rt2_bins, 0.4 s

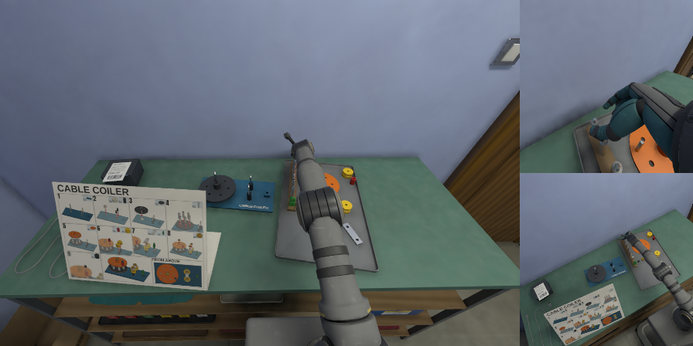R 776 -22 105, 56 33 -76, 51 -86 0, 25, tips 13 14 104, 13 65 106, 5 36 62. Base. Camera 24 157 675, 74 -1 -68, -2 -100 0

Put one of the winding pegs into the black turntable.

0 128 128 128 128 128 128 177 128 128 128 128 128 128 128 128 128 128 128 128
